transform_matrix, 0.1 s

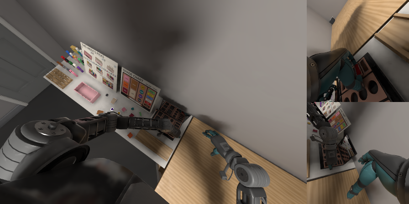R 379 -233 264, 0 1 -100, 70 71 1, 96, tips 15 -12 123, 21 106 124, 4 106 125, -13 107 122. L 361 -61 9, 21 10 -97, -2 100 10, 23, tips 17 -21 106, 17 -73 107, 6 -45 63, -10 -43 56. Base. Head 35 69. Camera 206 32 897, 30 21 -93, 57 -82 0
right matrix: -0.710 0.704 0.003 0.379 0.704 0.710 0.010 -0.233 0.005 0.009 -1.000 0.264; gripper: 0.096; thumb: 0.015 -0.012 0.123; index: 0.021 0.106 0.124; middle: 0.004 0.106 0.125; ring: -0.013 0.107 0.122
left matrix: -0.977 -0.021 0.212 0.361 0.000 0.995 0.098 -0.061 -0.213 0.096 -0.972 0.009; gripper: 0.023; thumb: 0.017 -0.021 0.106; index: 0.017 -0.073 0.107; middle: 0.006 -0.045 0.063; ring: -0.010 -0.043 0.056
base: 0.000 0.000 0.000
head: 0.610 1.201

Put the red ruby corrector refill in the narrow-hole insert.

left matrix: -0.977 -0.021 0.210 0.362 -0.006 0.997 0.071 -0.063 -0.211 0.068 -0.975 0.008; gripper: 0.008; thumb: 0.017 -0.027 0.104; index: 0.018 -0.067 0.105
